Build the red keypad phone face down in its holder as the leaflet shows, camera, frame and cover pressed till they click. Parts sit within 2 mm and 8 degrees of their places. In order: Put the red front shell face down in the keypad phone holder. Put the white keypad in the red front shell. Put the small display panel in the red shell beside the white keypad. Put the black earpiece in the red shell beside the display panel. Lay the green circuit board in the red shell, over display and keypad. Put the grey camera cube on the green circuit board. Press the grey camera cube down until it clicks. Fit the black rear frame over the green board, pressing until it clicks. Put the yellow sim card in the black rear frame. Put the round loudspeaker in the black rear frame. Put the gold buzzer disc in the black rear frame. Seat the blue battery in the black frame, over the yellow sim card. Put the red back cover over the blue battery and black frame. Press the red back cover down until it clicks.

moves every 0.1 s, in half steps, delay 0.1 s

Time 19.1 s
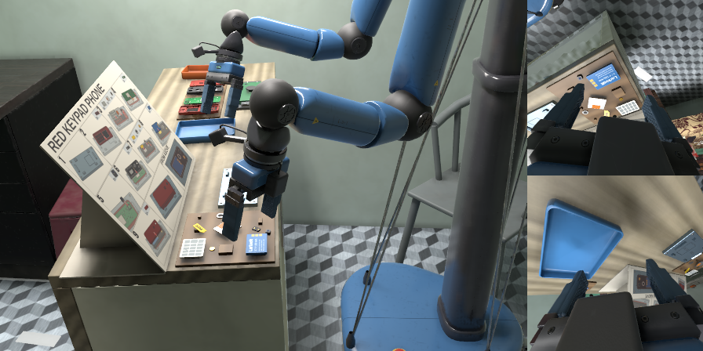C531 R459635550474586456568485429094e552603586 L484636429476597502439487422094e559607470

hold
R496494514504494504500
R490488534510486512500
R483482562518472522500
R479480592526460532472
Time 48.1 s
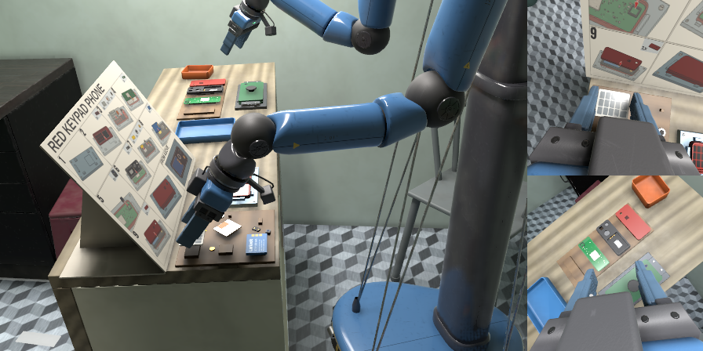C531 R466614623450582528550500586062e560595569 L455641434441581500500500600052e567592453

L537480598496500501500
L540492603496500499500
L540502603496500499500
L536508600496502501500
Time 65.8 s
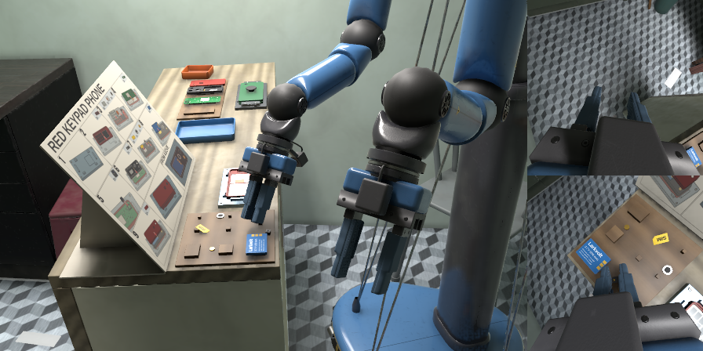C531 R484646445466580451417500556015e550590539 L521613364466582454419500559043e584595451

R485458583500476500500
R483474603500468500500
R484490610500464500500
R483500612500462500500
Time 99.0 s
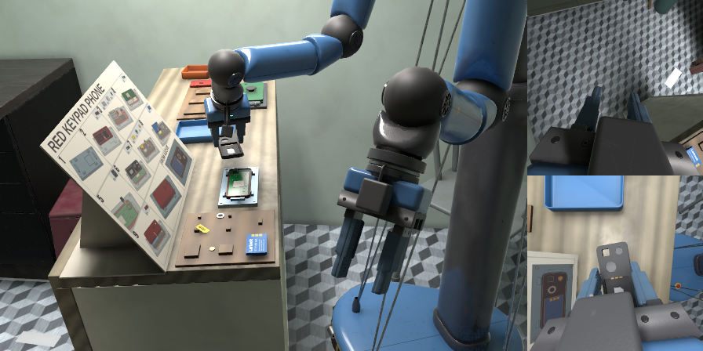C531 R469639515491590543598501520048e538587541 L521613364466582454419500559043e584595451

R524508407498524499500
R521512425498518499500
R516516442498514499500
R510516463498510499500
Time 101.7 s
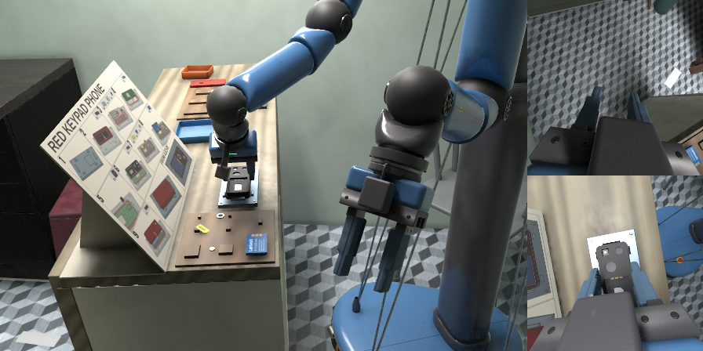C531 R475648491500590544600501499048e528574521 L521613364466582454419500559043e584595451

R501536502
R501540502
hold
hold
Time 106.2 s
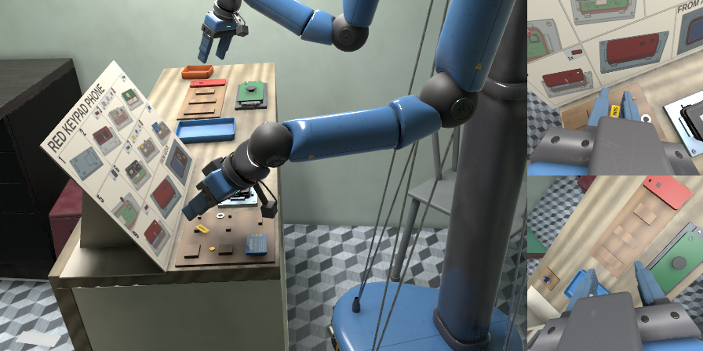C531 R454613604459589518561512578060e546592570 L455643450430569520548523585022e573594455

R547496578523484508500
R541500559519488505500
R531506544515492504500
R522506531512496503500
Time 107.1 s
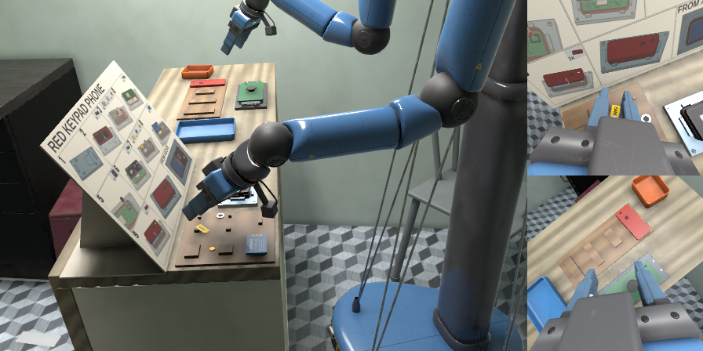C531 R466614623451582528550500587060e560595569 L455642450430569520548523585022e573594455

L501516502505506491500
L501520502505506491500
L502520501
L502516501
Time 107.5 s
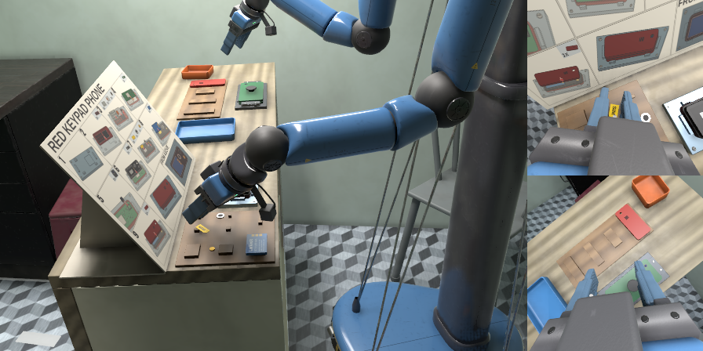C531 R466614623451582528550500587060e560595569 L455645451434571524551519584022e571593454

L500512500
hold
hold
hold
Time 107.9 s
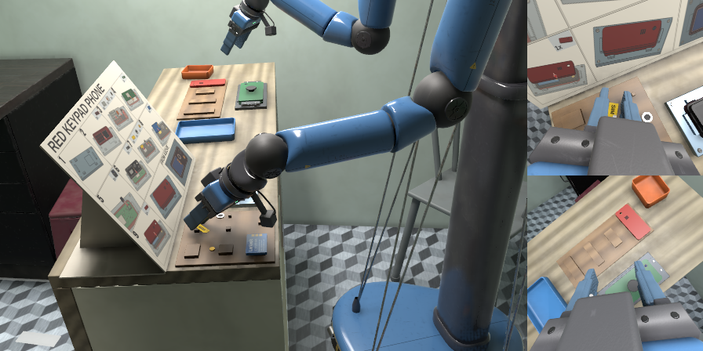C531 R466614623451582528550500587060e560595569 L455648451435572525551518584022e570593454

L502500501500500500497
L502500501500500500496
L500500500
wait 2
L500500500500500500497
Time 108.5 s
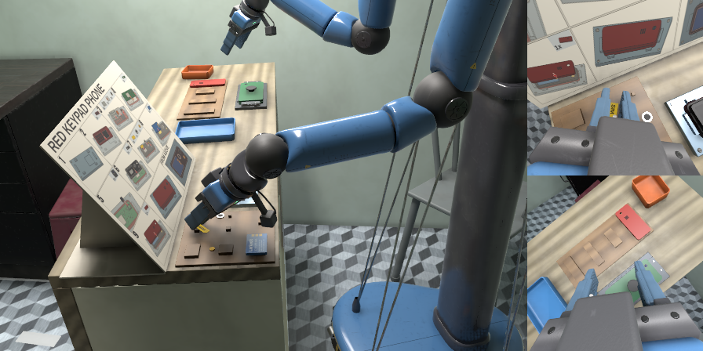C531 R466614623451582528550500587060e560595569 L455648451435571525551518584018e570593454

hold
L500498500500500500497
hold
hold
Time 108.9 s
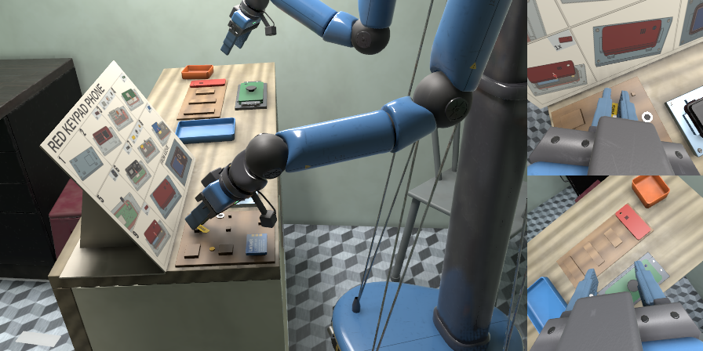C531 R466614623451582528550500587060e560595569 L455648451435572525551518584014e570593454

hold
hold
L500492500
L501482502
L506468508501492498500
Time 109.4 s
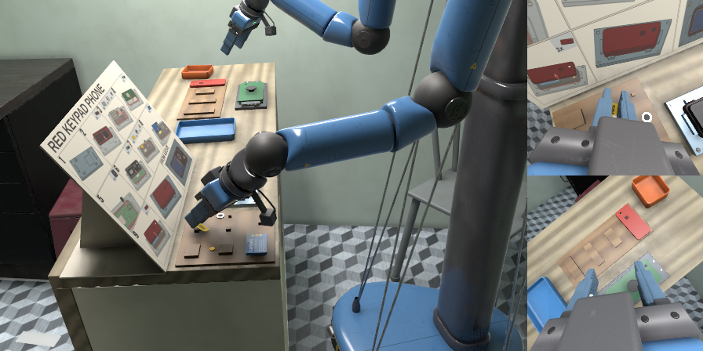C531 R466614623451582528550500587060e560595569 L455647451435572524551518584014e570593454

L508460515501482496500
L512468522500464494500
L517480528501448490500
L519488530503438490500
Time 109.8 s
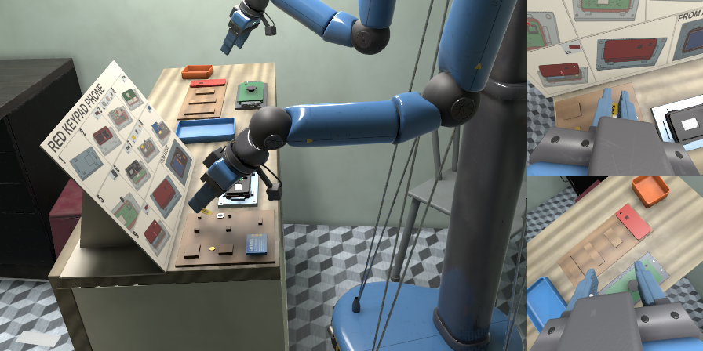C531 R466614623451582529550500587060e560595569 L457640454434574511534516593014e575594456

L517494528505434491500
L516496525507432491500
L516498523508430492500
L519500522508428492500
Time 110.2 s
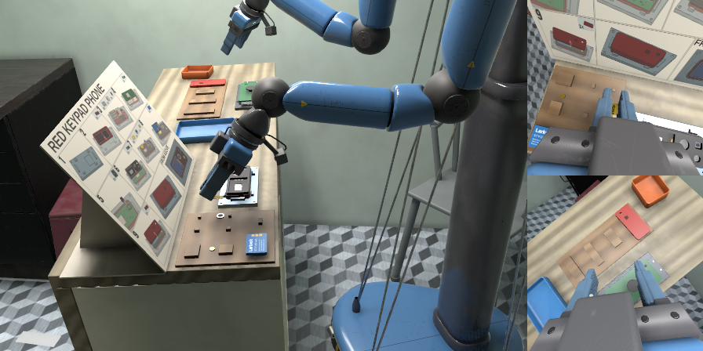C531 R466614623451582528550500587060e560595569 L461639461441579482487512598014e576594460

L521500522508428494500
L520502524510428494500
L522504525512428495500
L524504525511428497500
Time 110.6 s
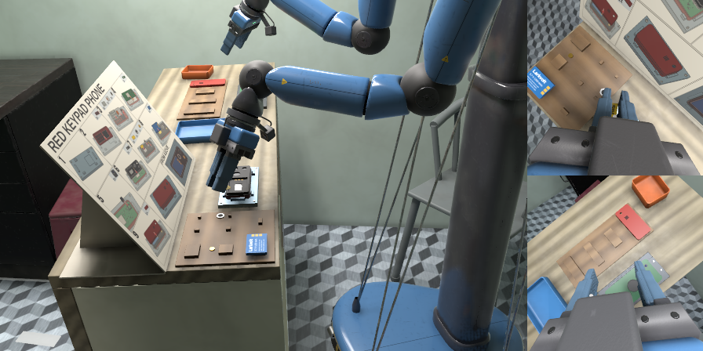C531 R466614623451582528550500587060e560595569 L466639466461583461438507578014e567592465

L526506526513428499500
L526510526513432499500
L524512525510438501500
L520514524508448502500
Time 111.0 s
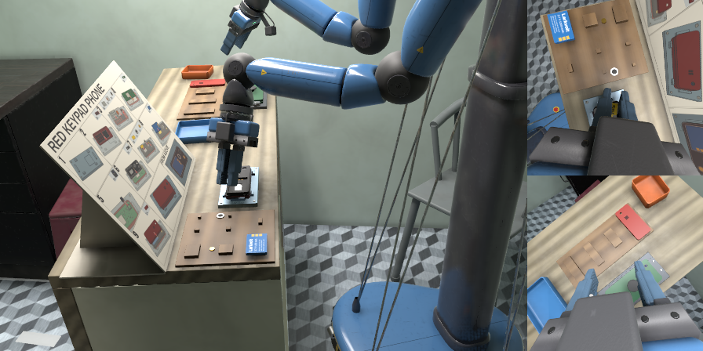C531 R466614623451582528550500587060e560595569 L471641471484587453407503537014e557588471

L517516521508458502500
L514514516506468502500
L510512509504478501500
L505508505502488501500
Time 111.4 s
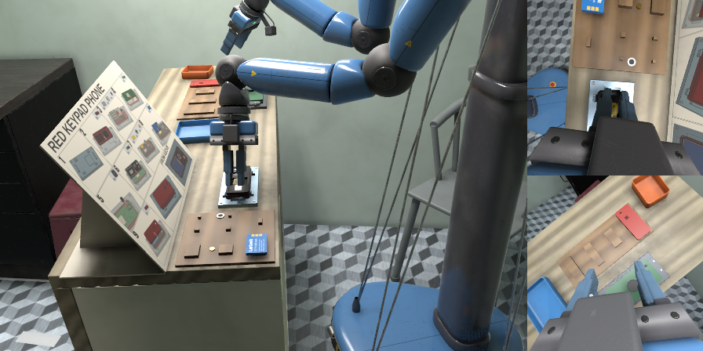C531 R466614623451582528550500587060e560595569 L475644476497589454400500508014e551585474

L504504501502494501500
hold
L500500500
hold
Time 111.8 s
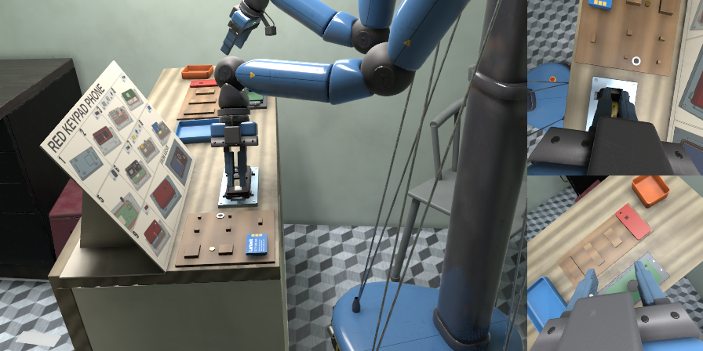C531 R466614623451582528550500587060e560595569 L475645476498589455400500504014e551585474

hold
L500500500
L501504498
L501508498
L501510498498500499500
L500506500
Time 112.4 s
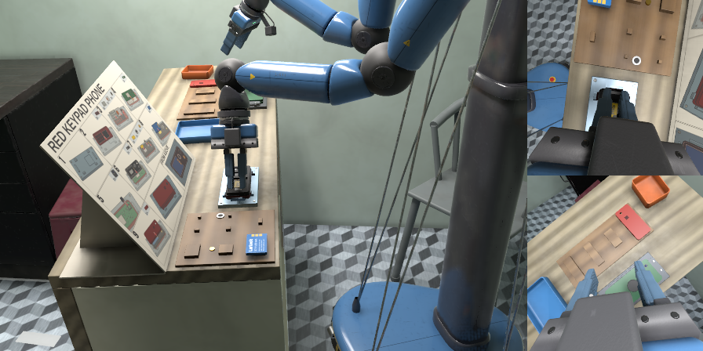C531 R466614623451582528550500587060e560595569 L475646476498589455400500504014e550585474

hold
L500500500
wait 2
L502500501500500500503
hold
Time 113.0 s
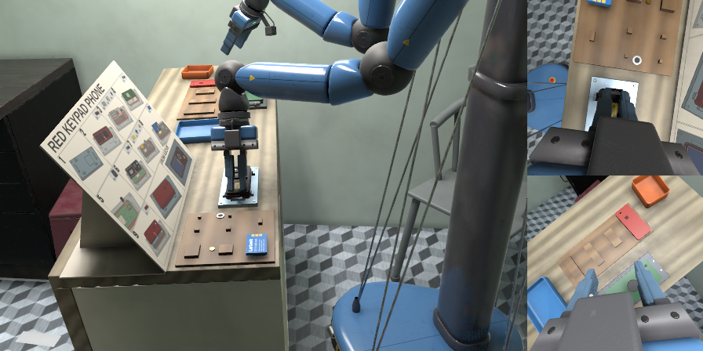C531 R466614623451582528550500587060e560595569 L475647476498589454400500504014e550584474

L500500500
hold
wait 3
L500490500
L499482502
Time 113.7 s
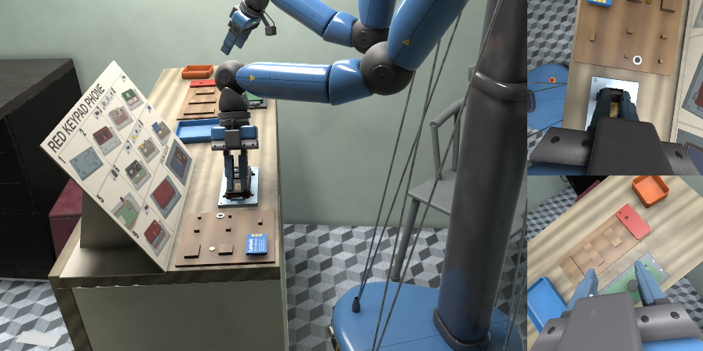C531 R466614623451582528550500587060e560595569 L475647476498589454400500504017e550584474

L500488515
L501496525
L501498519
hold
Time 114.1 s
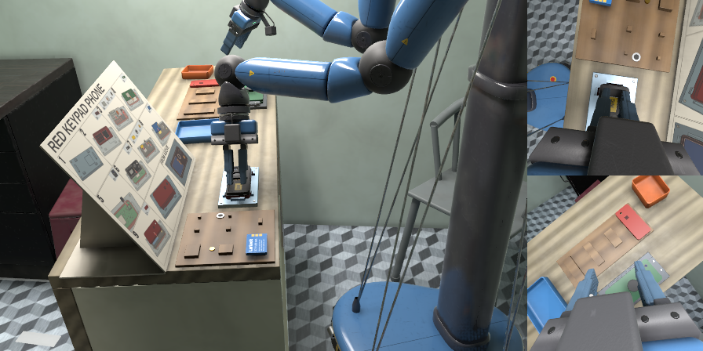C531 R466614623451582528550500587060e560595569 L475645479498589454400500504017e550584475

L500500500
L500500500500500500483
hold
hold
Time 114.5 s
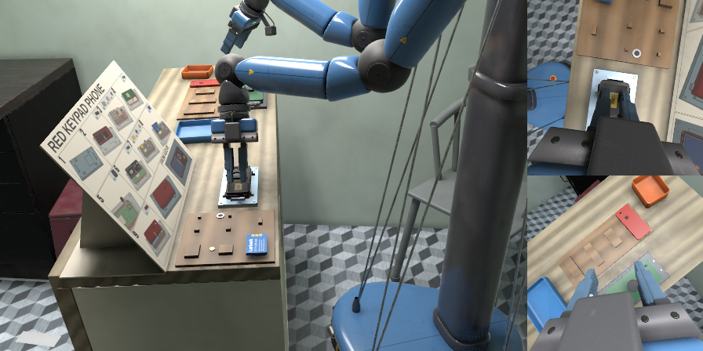C531 R466614623451582528550500587060e560595569 L475645480498589454400500504017e549584476

hold
hold
hold
hold
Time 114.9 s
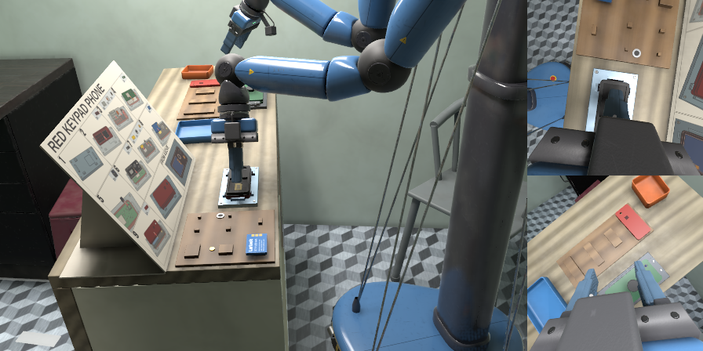C531 R466614623451582528550500587060e560595569 L475645480498589454400500504000e549584476

L501506498
L501514498
L500512500
L500506500
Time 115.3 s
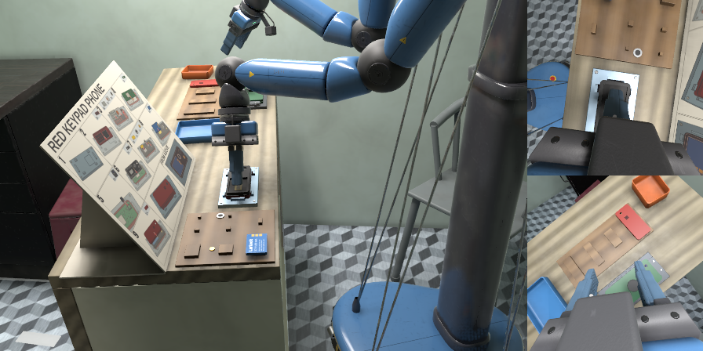C531 R466614623451582528550500587060e560595569 L475647480498589454400500504000e549584476

L501502498
L501502496
L501502496
L501500496
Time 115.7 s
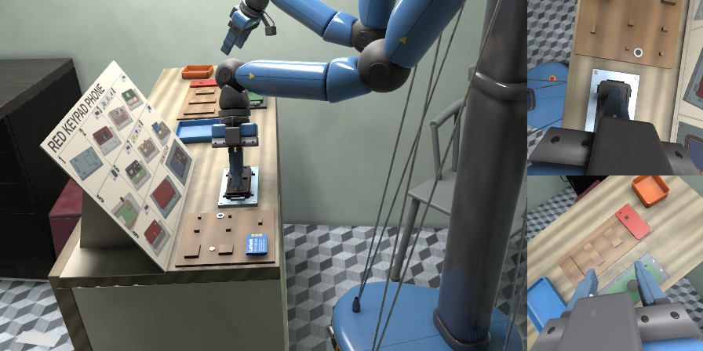C531 R466614623451582528550500587060e560595569 L475647479498589454400500504000e549584476

L500502494
L500500494500498500500
L501496496
L501490498
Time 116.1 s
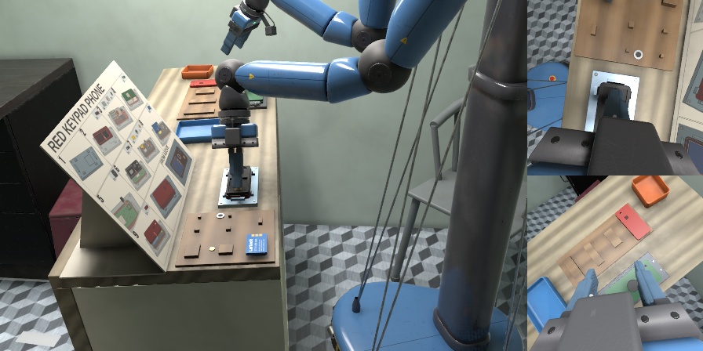C531 R466614623451582528550500587060e560595569 L475647478499589454400500503000e549584475

L500488500
L499488502500502500500
L499492502
hold
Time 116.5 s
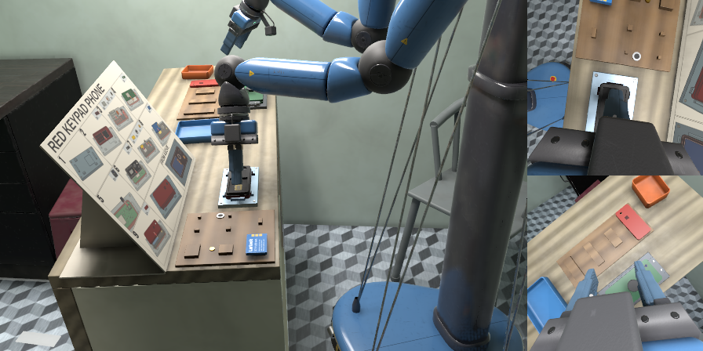C531 R466614623451582528550500587060e560595569 L475645478498589454400500504000e550584475

hold
L501490498
L499482496
L492482483500506500500
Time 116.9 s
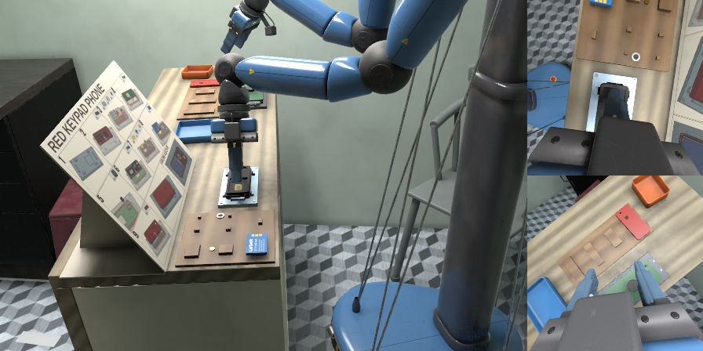C531 R466614623451582528550500587060e560595569 L475643478498589454400500504000e550584475

L486484469498518499523
L483488464496540501500
L483496466495558503500
L483498470495568503500
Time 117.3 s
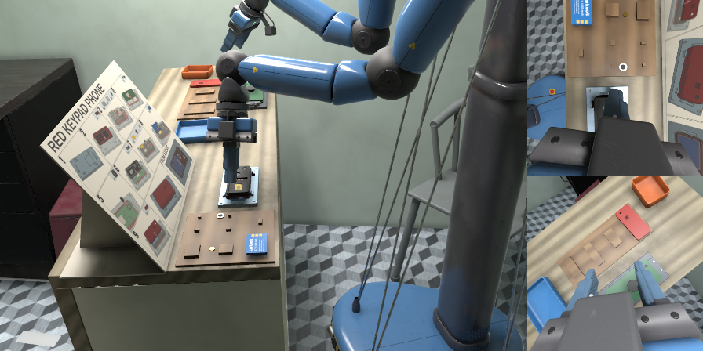C531 R466614623451582528550500587060e560595569 L472640472488588454403500525000e553586472

L485498473493570504500
L484500475492570506500
L483502479495572505500
L485502479495570505500
